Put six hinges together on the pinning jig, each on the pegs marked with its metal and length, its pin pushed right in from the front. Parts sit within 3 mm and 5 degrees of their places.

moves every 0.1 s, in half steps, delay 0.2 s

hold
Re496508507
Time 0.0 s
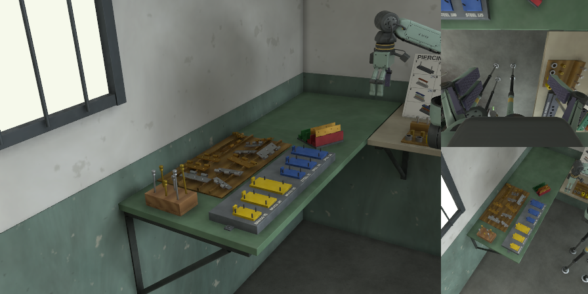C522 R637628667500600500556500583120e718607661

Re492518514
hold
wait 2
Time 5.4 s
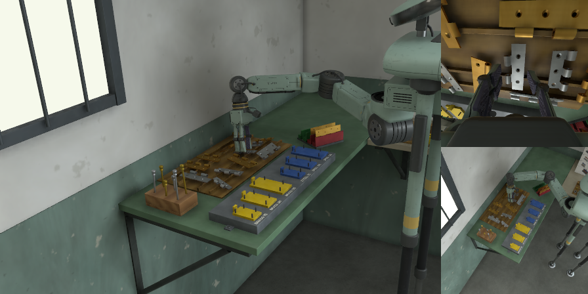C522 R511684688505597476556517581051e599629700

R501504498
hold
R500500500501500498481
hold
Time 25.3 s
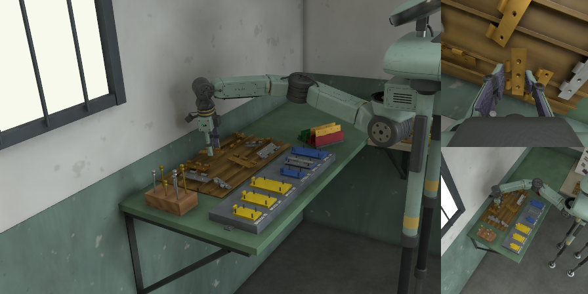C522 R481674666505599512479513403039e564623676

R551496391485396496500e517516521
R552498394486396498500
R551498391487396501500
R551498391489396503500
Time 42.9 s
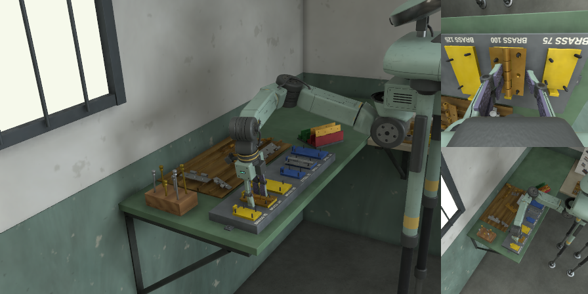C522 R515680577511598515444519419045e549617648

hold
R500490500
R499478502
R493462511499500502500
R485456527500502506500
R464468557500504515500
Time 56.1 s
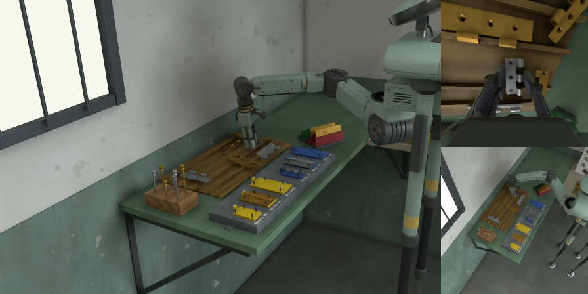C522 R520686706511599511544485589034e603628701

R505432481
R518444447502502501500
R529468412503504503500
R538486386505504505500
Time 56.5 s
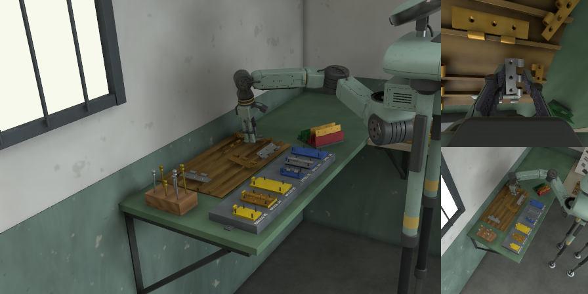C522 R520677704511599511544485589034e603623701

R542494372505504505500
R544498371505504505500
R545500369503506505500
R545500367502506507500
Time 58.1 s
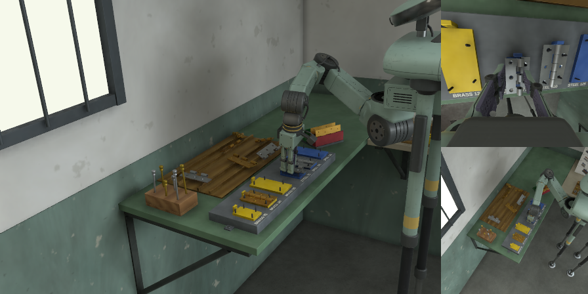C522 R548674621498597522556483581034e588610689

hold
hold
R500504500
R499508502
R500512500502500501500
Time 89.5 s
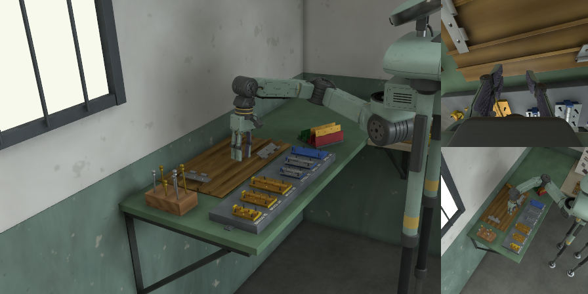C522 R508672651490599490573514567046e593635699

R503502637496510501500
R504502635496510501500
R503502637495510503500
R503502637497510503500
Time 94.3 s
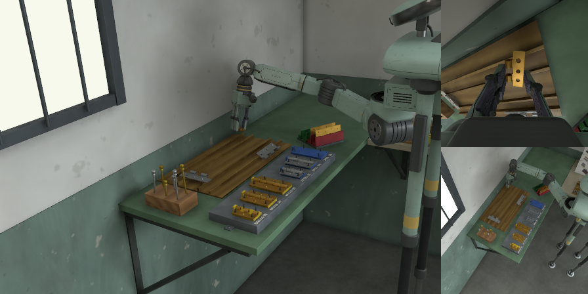C522 R508674723482597482583524550034e601638702

R502498364498490499500
R503498362498488499500
R502498364498488499500
R502498364498490499500
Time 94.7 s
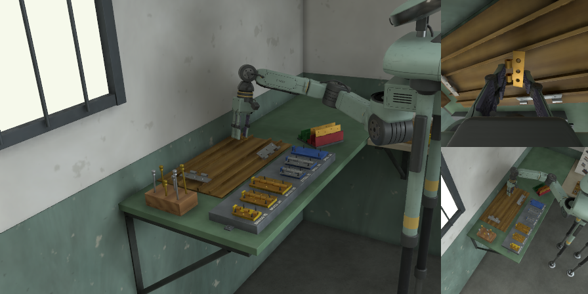C522 R508674696484597482580524556034e605641703

R502498364498490499500
R502498366498490499500
R501498362498488499500
R503498362498488499500
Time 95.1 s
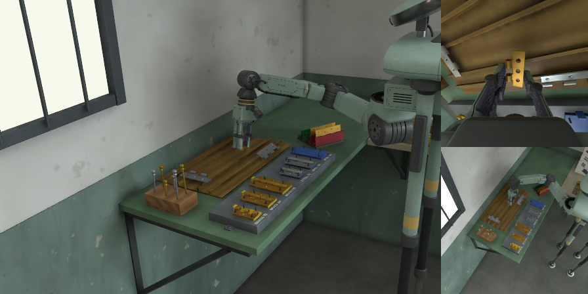C522 R509673665486597480575524562034e599641702

R503496362498488499500
R502496366500490500500
R502498364500490500500
R502498364498490499500
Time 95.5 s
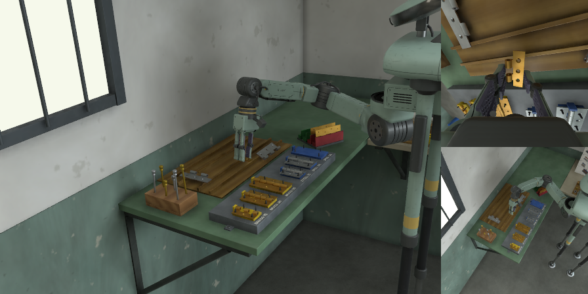C522 R509673641487597479570524567034e591639698

R502498364498490499500
R502496364498490499500
R502498364498490501500e424492435
R504498367498490501500
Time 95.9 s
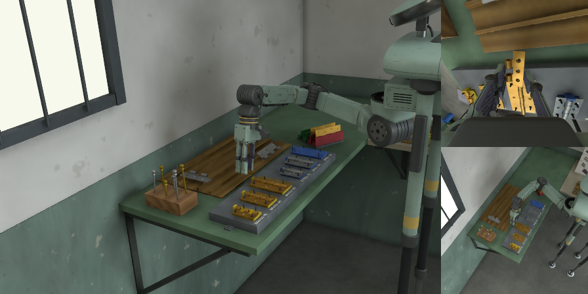C522 R510673613489597478566523572034e577636689

R503498369499490502500
R502496366500488500500
R502498372498490499500
R503506393498492499500
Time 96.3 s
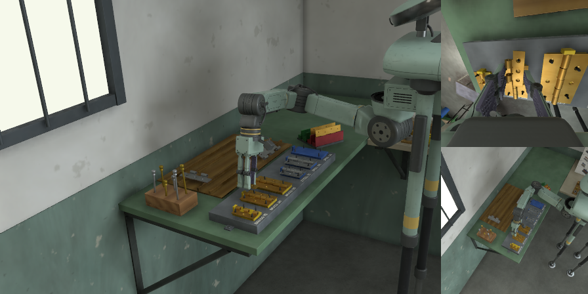C522 R510672582491597478560523577034e558632670

R501514424498494501500
R499512463
R499510487
hold
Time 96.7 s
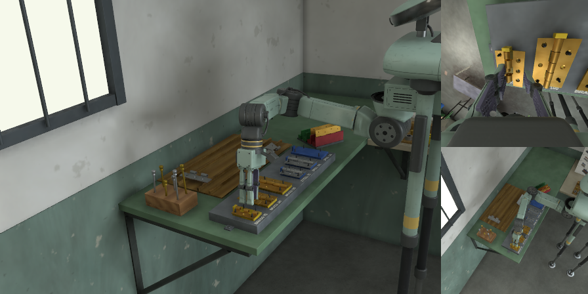C522 R510673564492597477555523580034e551631659

R499502502
hold
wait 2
R500504500
R501508498499500502500
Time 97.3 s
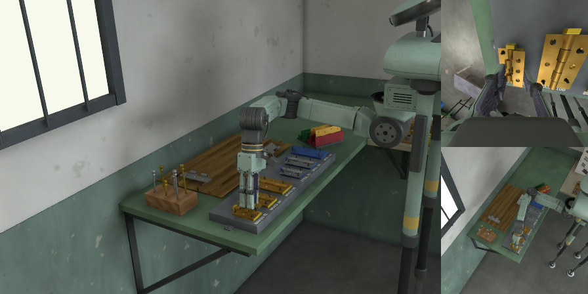C522 R510675562492597476555524580034e550632658

R501510498
R502510501
R499512502
R500510500
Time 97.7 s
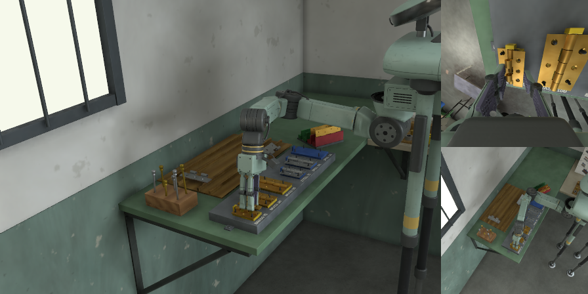C522 R510676562491597476555525580034e550633659

R500506500
R500504500
hold
hold
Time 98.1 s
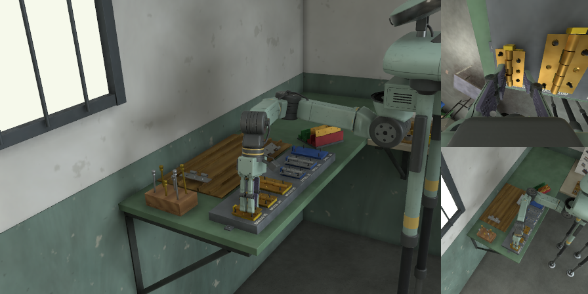C522 R510678562491597476555525580034e550634659

R500502500500500500510
R500502500500500500506
hold
hold
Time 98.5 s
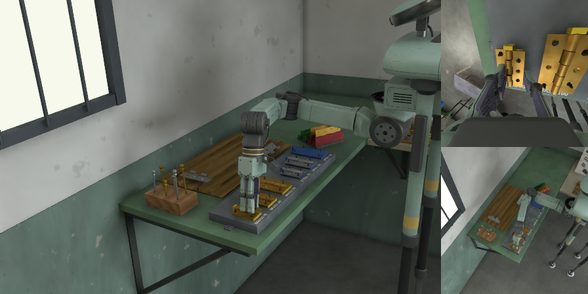C522 R510678562491596475555525580034e550634659

hold
hold
R498494499
R499484502502502501500
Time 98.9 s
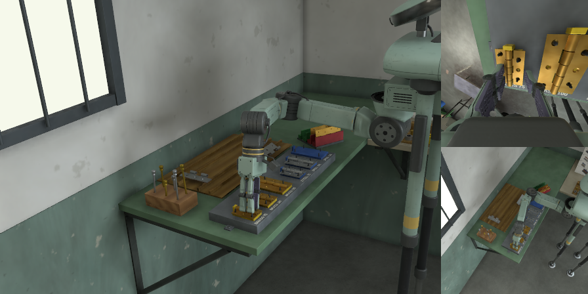C522 R511678562491596475555526580039e550634659

R503470511502510499500
R509462529501522496540
R516470564502550494540
R524488599504578491540
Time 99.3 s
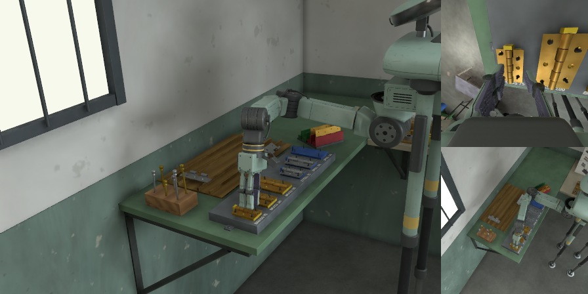C522 R511673565491597477561524576040e552631661

R528498623503596490540e567474584
R530502630502602492500e577478586
R532502630500602494500
R533504628499602498500
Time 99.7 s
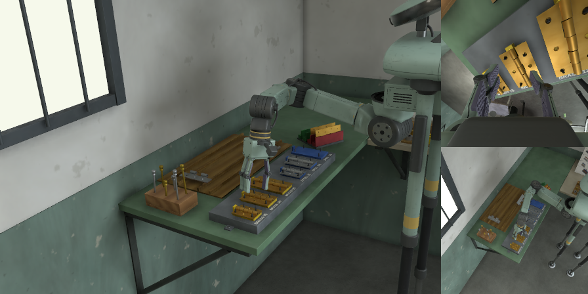C522 R516671584485598484592520535064e560626672

R532504630496604499500
R532504630495604503500
R530502630495602505500
R532502630494602509500
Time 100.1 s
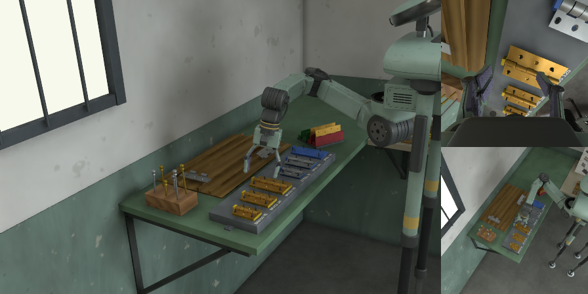C522 R522672610479598495592518465084e580622688

R532502632491604512500e615496544
R532504632488602515500
R530504630487600517500
R530504630486600521500
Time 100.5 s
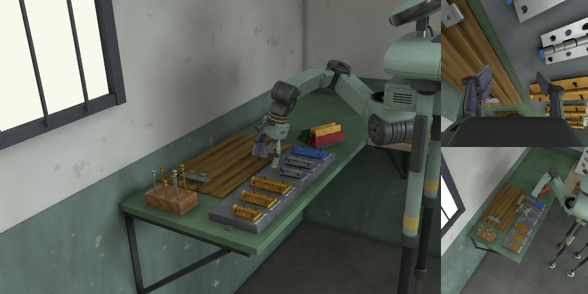C522 R529672637472596507544519412084e603619699

R529504627486598523500
R529506625483594525500
R521510603486576521500
R512516573492554516500
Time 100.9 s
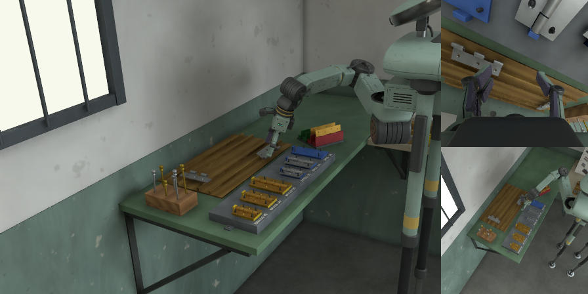C522 R535673663467593518474510404084e627621704

R503516542496530509500
R499512518499512504500
R497506503
hold
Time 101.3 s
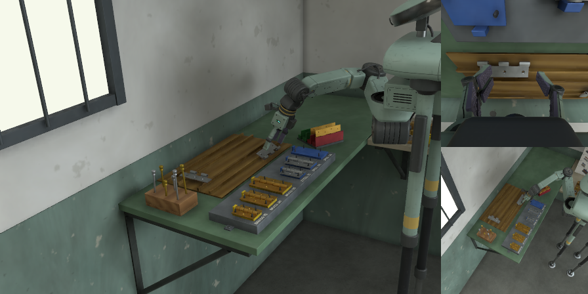C522 R538676677465590524443500418084e639625704

hold
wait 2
R495514503
R488526507
R485538511
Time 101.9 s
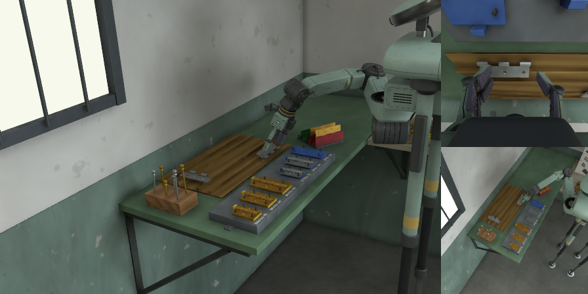C522 R537678677465590525443500418084e639626704

R485538509
R488528507
R493516504
R497508503
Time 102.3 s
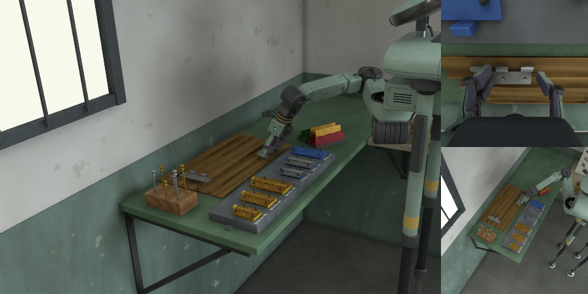C522 R535684679465590524443500418084e637628705

hold
hold
R500500500500500500482
hold
hold
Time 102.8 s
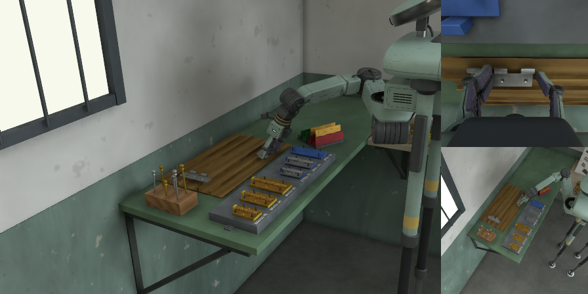C522 R534686679465590524443500418084e636630705

hold
hold
hold
hold
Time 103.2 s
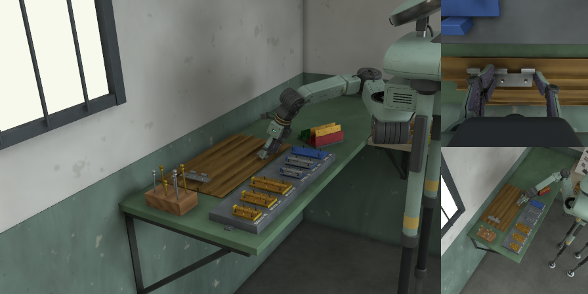C522 R534686679465590524443500418074e636630705

R500500500499500502490
hold
hold
hold
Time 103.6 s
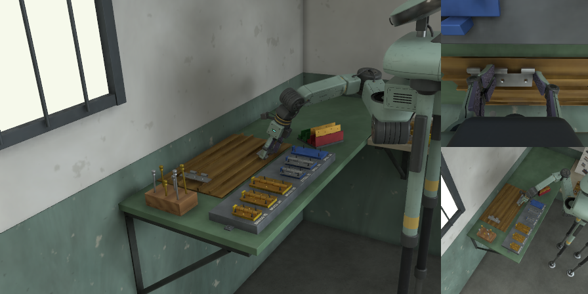C522 R534686679464590525443500418074e636630705

hold
R500488500
R501474498500498500500e501494498
R505448497501494496500e503480497
R514430493502486492500
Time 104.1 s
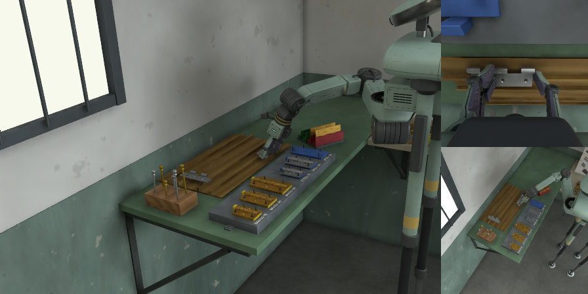C522 R534684679464590524443500418074e636629705

R537440485509464480500
R561462472514440469500
R582484463515420458500
R591492460512408455500
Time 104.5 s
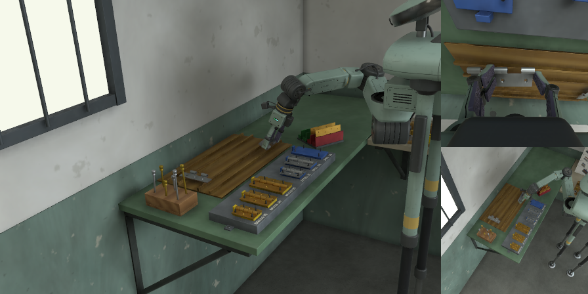C522 R537674678467592522453505412074e638624704

R596498457508402454500e525506498
R596498457505402456500e520514501
R594500458500402459500e519510499
R589502461496404462500e527486491
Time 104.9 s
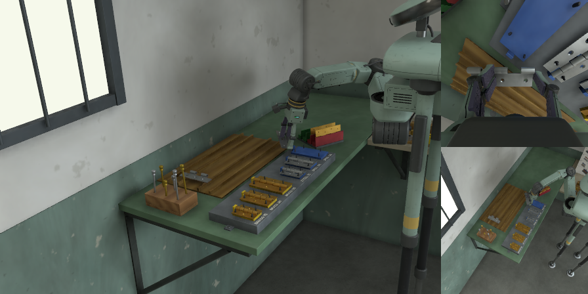C522 R555671670483597516516518403074e644621703

R575506468494422469500e523488492
R554512477493444478500e519488492
R528514487495468486500e512488495
R512512495e508478492
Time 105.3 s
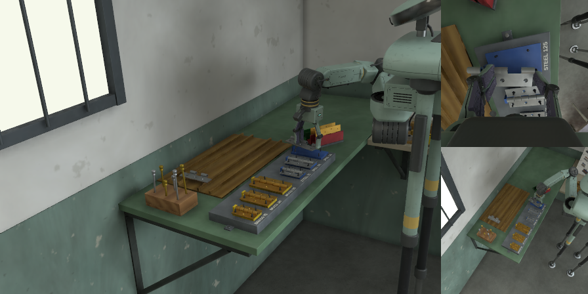C522 R572671662500600509573506432074e649621702

R502506499e505484495
Re502496499
hold
hold
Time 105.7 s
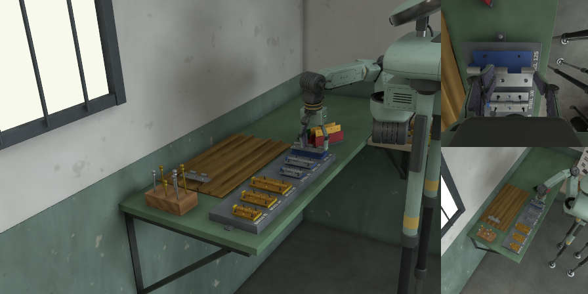C522 R576674660505600507582500443074e651618700

hold
R500504500
R499508502499500502500
R500514500
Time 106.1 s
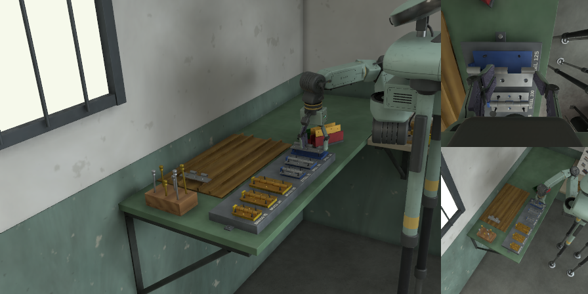C522 R576674660505600507582500443074e651618700

R500516500
R500516500
R500514500
R500510500
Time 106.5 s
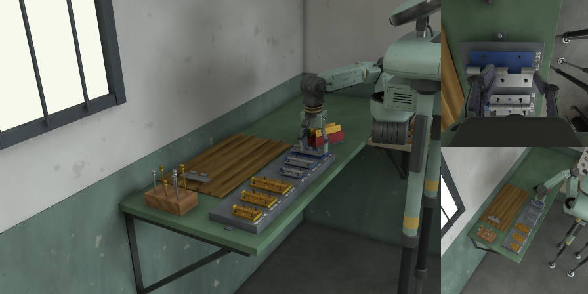C522 R576677660504600507582500443074e651620701

R500506500
hold
hold
R500502500498500499510
R500502500498500499505
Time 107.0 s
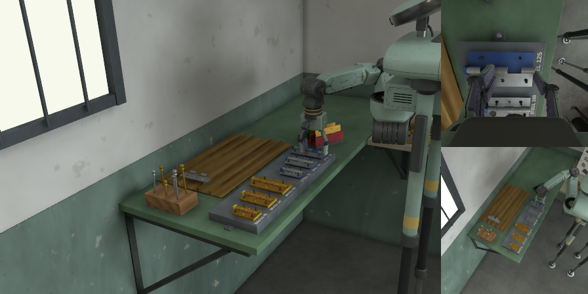C522 R576679660505600507582500443074e651621701

hold
hold
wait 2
R500490500
R498480499
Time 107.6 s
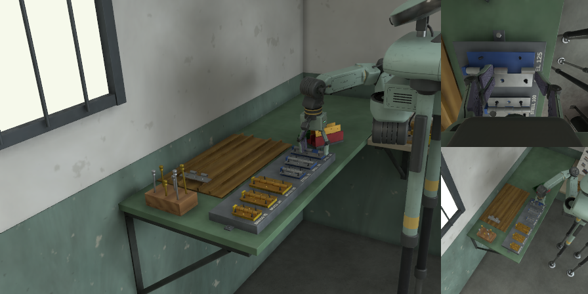C522 R576679660505600506582500443079e651621701

R488464497500496500500
R473460493501488498476
R438470484501474498500
R408488474501462496500
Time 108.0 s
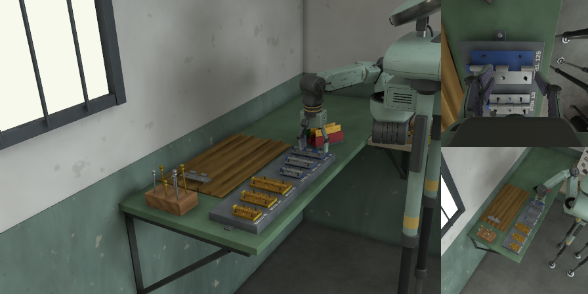C522 R575675660505600506583500444079e651619701

R386500468500452494500
R381502467500450494500
R379502464499448496500
R379502464499448498500
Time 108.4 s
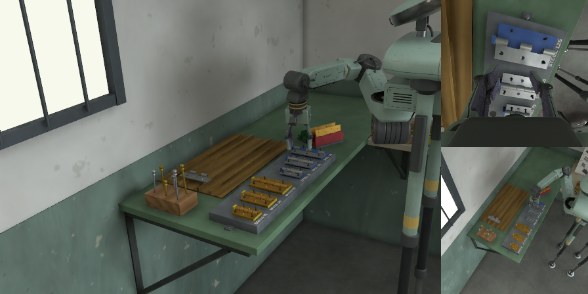C522 R558671656506600508594497466056e629616702

R379504466499448496500
R377504466499448496500
R375504465499448496500
R375504465499448496500
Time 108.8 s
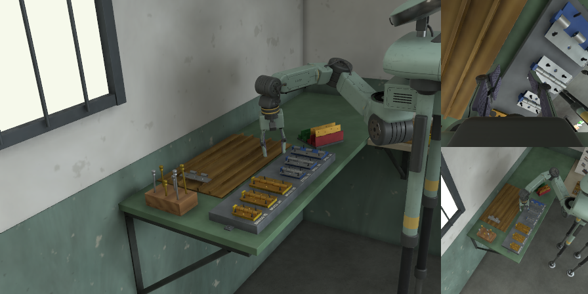C522 R534672649507599509600493501055e601617698

R375504465499448496500
R375504465499448496500
R379504466499450496500
R376502468499448496500
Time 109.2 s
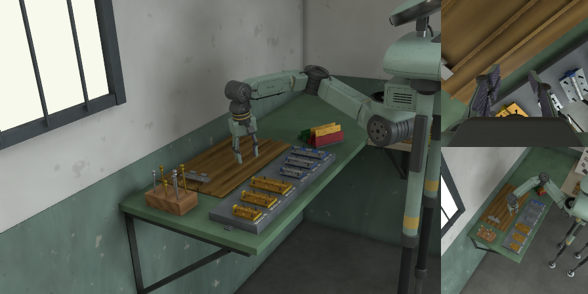C522 R508672642509599511592488537055e577620686

R378504468499448496500
R382506469499450496500
R405514475499460496500
R434520485501472498500
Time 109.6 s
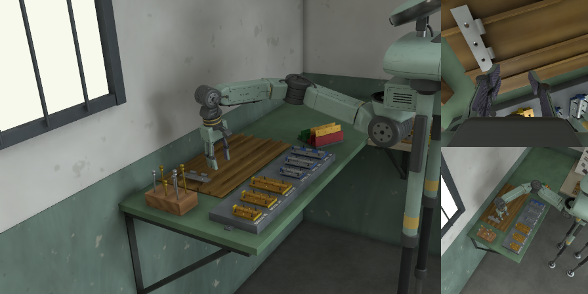C522 R484673635509599512573485567055e558623668

R464518495500484500500
R485514502
hold
hold
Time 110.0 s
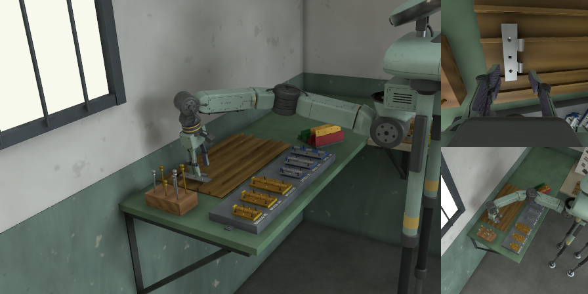C522 R469676631510599514556483581055e548626651

hold
hold
hold
R502512501
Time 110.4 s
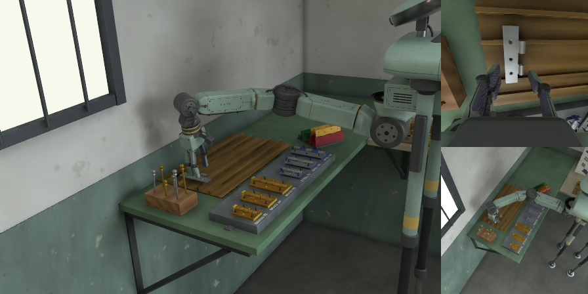C522 R469676631509599514556484581055e548627652

R503524503502500501500
R505534505
R505534505
R503526505501500498500
R501518502
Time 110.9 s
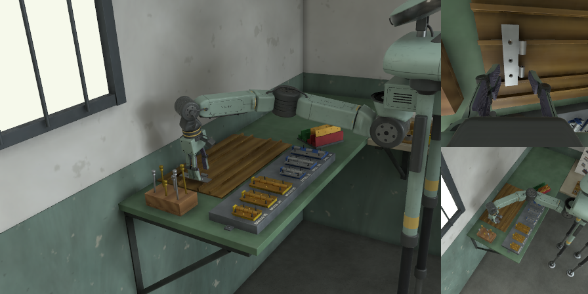C522 R469680632509599515556483581055e548628654

R500508500
R500504500
hold
R500502500500500500481
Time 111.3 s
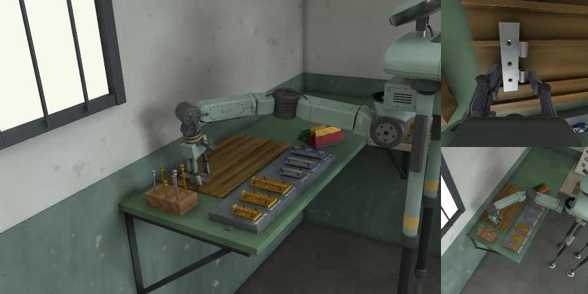C522 R470684632510598515556482581055e548630654

hold
hold
hold
hold
